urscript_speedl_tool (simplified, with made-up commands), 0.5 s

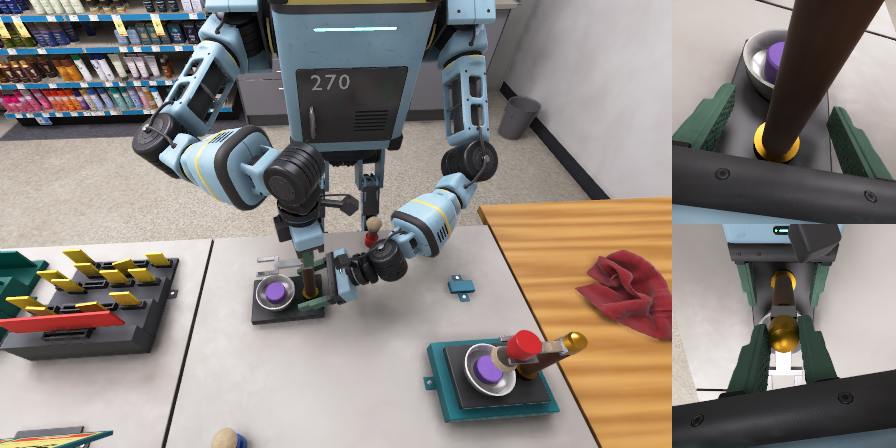R -58 499 335, 0 100 -1, 33 -1 -94, 25. L -72 639 334, -90 43 -10, -11 0 99, 80. Base. Camera 1491, 0 77 64, 100 0 0

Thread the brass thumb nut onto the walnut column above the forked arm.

right: speedl(in_tool([0.000, 0.001, -0.001, 0.00, 0.00, 2.20]), a=5)
right: rq_move(211)
left: speedl(in_tool([0.000, 0.000, 0.000, 0.00, 0.00, 0.00]), a=5)
left: rq_move(70)
set_base([0.000, 0.000, 0.000])
